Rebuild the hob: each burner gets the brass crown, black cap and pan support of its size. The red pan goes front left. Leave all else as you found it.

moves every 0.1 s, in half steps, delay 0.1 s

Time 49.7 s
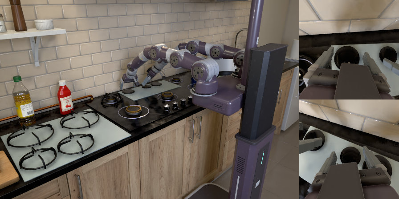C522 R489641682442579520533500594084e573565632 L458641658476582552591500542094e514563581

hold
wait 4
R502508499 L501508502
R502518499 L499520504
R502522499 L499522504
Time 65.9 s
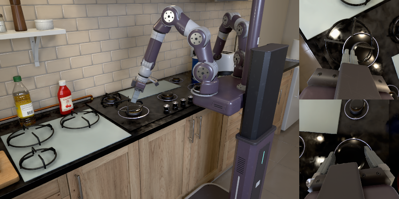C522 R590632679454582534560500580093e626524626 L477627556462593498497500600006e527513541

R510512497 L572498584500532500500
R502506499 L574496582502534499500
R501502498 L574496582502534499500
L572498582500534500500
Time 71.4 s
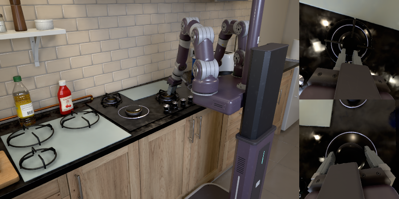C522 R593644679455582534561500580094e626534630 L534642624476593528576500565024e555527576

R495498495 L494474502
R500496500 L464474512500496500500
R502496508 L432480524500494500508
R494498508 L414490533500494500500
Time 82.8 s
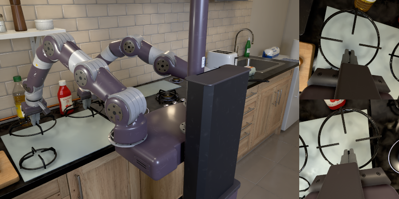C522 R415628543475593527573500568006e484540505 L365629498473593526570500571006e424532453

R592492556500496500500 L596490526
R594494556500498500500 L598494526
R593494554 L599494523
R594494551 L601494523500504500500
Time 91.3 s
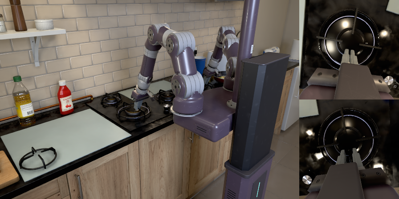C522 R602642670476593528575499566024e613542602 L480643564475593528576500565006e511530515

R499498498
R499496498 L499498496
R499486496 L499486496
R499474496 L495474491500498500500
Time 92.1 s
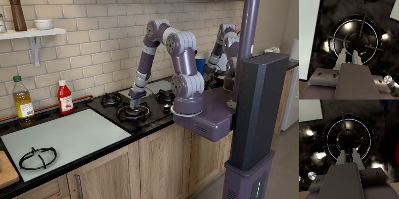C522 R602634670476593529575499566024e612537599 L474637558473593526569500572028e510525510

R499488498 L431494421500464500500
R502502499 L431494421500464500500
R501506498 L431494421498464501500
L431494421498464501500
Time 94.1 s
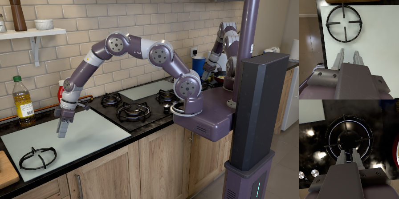C522 R602631670476593528575500566024e612536599 L399632471468593483452500587032e471534474

L459498449499484502500
L469502463499488502500
L484508479
L496512493
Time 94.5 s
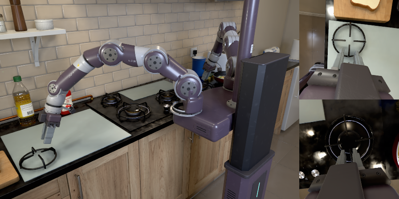C522 R601631670476593528575499566024e612536599 L389632460470593478441500581032e465542470

L499508498
L500504500500500500500
hold
hold
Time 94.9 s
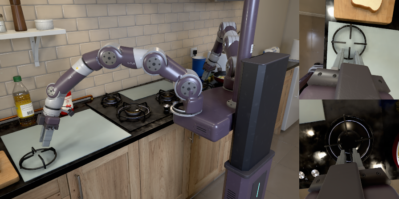C522 R601631670476593528575499566024e612536599 L388634459470593478440500580032e464544469

hold
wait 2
R504500501 L504498499
L506498500
hold
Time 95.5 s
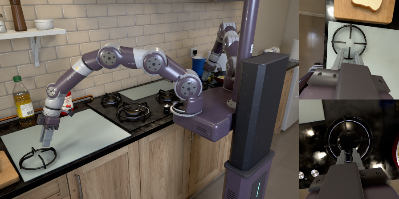C522 R602632670476593528575499566024e613536599 L388634459470593478440500580032e465544469

hold
hold
L499500498
hold
hold
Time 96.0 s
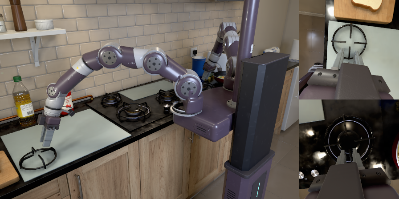C522 R602632670476593528575499566024e613536599 L388634459470593478441500580032e465544469

hold
L494512493500488500500
L485528490500478500500
L486536493500484500500
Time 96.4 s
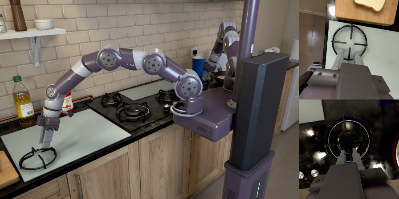C522 R602632670476593528575500566024e613536599 L387636459472593476436500577032e464546470

L495538497
L499524498
L501510498
hold
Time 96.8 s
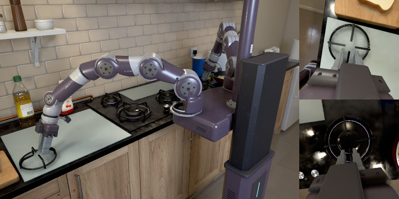C522 R602632670476593528575499566024e613536599 L386643458473593475432500573032e461554470

hold
L502498499
L502498499501500502468
L502498499
hold
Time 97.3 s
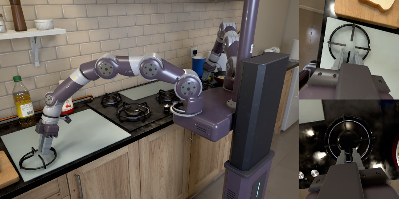C522 R602632670476593528575499566024e613536599 L386644458472593475432500573027e461554470

hold
R496498493498500501500 L502490499
R487496481 L502476499
R471494460498496499500 L503450503500502500500
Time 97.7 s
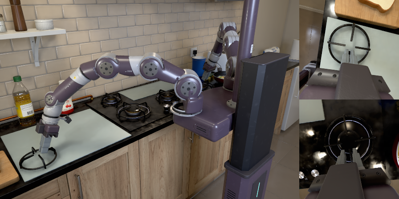C522 R601632670476593528575500566024e612536599 L386643458472593475432500573006e461554470

R452492438495494495500 L509422512
R440490423495492495500 L523422533500508500500
R437490418493490496500 L538450564500518500500
R436490416492488494500 L549476584498522501500
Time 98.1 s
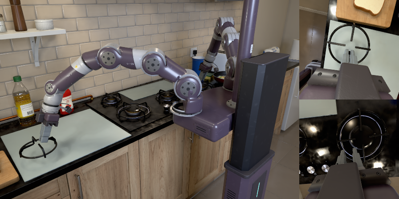C522 R591630658477594525572500569024e606528593 L388630462472593476435500576006e465543471

R434490414492486494500 L556488593498524501500
R432490415492486494500 L556494593500526500500
R431490413492484494500 L556496593502528499500
R434488416495482495500 L555496591502528499500
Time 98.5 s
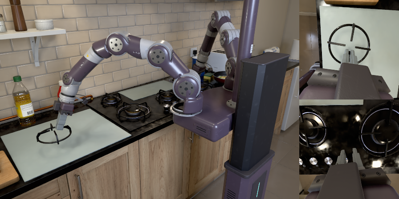C522 R576628639480596518566500575024e596519585 L399628482467593481450500587006e473533481

R434488414495482495500 L556496593500528500500
R437490418494482493500 L556496595500528500500
R440490423494480493500 L556496595500530500500
R452492438495484495500 L556496595500530500500
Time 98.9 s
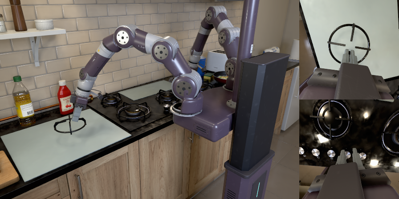C522 R561626621483598512555499583024e587514576 L411628502465593488469500595006e480528489

R471494460496490499500 L558496592500530500500
R484496477498494501500 L558496594501530502500
L559494596501530502500
L558496594502530499500
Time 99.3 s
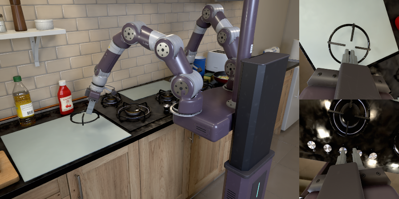C522 R553625611485598509548500588024e583512571 L423628523462593497492500600006e487526498

R502498499 L556496595502532499500
L556496595500532500500
L558496592500530500500
L558496594502530501500
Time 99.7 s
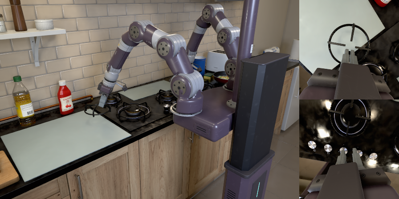C522 R553625611485598508547500588024e583512571 L435627544463593505515500599006e493526506

L556496595502530501500
L558496594501530502500
L558496594501530502500
L558496594502528499500
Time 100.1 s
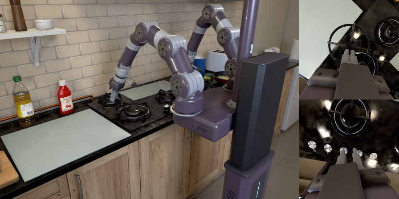C522 R553625611485598508547500588024e583512571 L447628565465593513537500593006e499528515

L556494593502526499500
L556494593502528501500
L558496592502526501500
L558496592502524501500
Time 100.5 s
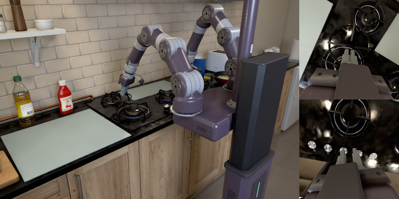C522 R553625611485598508547500588024e583512571 L460627586469593520556500583006e505533524

L557494590502524501500
L555494589502524501500
L551496582502522501500
L542496565502516499500
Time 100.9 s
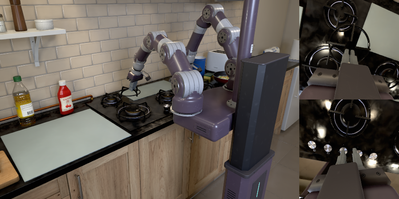C522 R553625611485598508547500588024e583512571 L472627606473593526570500572006e510541533

L528494542502510499500
L514494521502506501500
L506496507
hold
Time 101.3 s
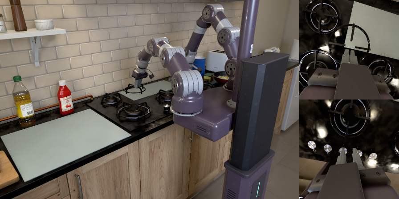C522 R553625611485598508547500588024e583512571 L478627616476593528576500565006e513549538

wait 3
L499496496
R499496496
L499494496
L499494496
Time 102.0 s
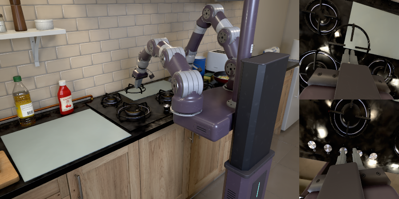C522 R553625611485598508547500588024e583512571 L478628616476593528576500565006e513549538

hold
hold
B500498500
B501493500
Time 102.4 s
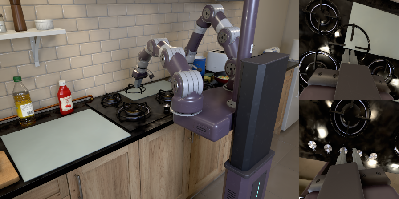C522 R553625611485598508547500588024e583512570 L478627616476593528576500565006e513549538

B503486500
B504478501
B506470501
B507462501
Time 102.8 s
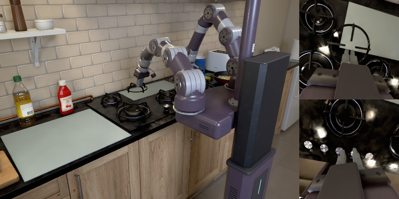C522 R557624616485598509547500588024e586512575 L482627621476593528576500565006e516549543

B508457501
L504496499 B509452501
B510447501
B510442501
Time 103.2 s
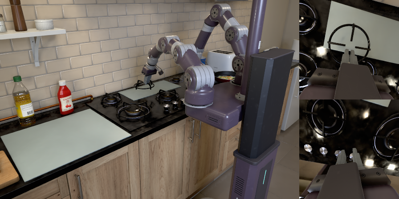C522 R569625633485598508547500588024e598512590 L495627638476593528576500565006e528549557

B511439501
B512436501
B512434502
B512433502
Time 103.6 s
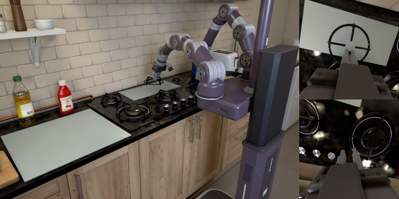C522 R587625655484598508547500588024e615512612 L512627660475593528575500566006e545549579

B513432501
B513433501
B512436501
B511438502
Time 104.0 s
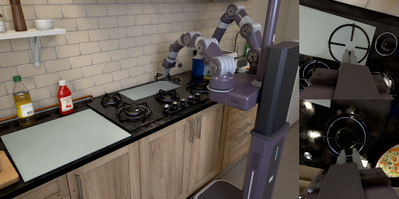C522 R606625679484598508546500589024e634512636 L531627683475593528575500566006e564549602

B511441502
B510445501
B509450501
B508455501
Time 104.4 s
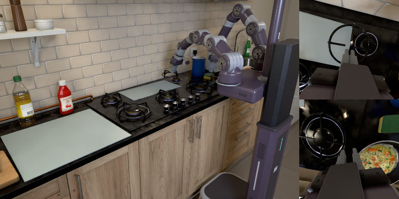C522 R621625699484598508546500589024e650511657 L547627703475593528575500566006e581549623

B507462501
B506468501
B505475500
R498498494 B503482500
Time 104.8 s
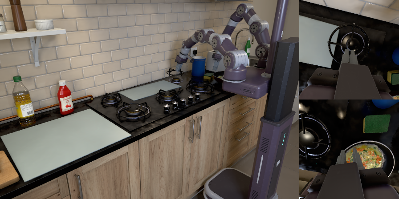C522 R631625712484598508546500589024e661511671 L557627716475593527574500567006e592549637

B502490500
hold
hold
hold
